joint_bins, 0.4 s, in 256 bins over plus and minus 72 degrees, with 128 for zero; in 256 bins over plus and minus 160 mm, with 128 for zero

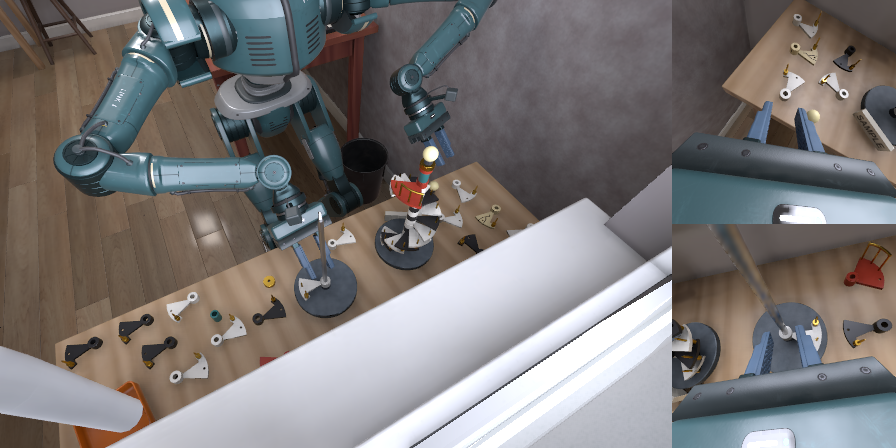R joints 76 47 -93 114 -149 67 80, 545 -172 66, 71 2 -71, 2 -100 -2, 32. L joints 99 57 -125 135 -155 77 110, 444 249 66, 70 17 -69, 25 -97 0, 33. Torso joints 302. Base. Camera 833 -307 677, -49 29 -82, 53 85 -1

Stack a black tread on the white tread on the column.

134 157 126 142 141 106 102 75 128 128 128 128 128 128 128 75 128 128 128 128
